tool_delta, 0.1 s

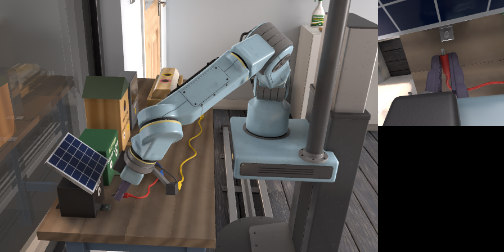R -145 502 710, -48 88 2, 4 0 100, 11. Base. Camera 553, 1 43 91, 100 -2 0

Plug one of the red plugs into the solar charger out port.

R499513498500500500489
